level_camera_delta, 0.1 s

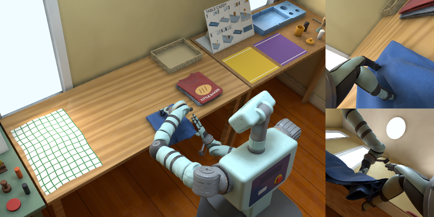R 233 1485 1260, -84 0 54, 0 -100 0, 81, tips 16 -9 103, 22 116 86, 4 124 91. L 110 1470 1288, -2 100 1, 64 2 -76, 71, tips 12 3 104, 17 -80 107, 4 -82 105. Base. Camera 1491, 4 73 68, 100 -6 0

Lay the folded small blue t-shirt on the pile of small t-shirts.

R500500500500500500500t500500500i500499501 L500501500500500500499t501499501i500497498m500501500 B500500500
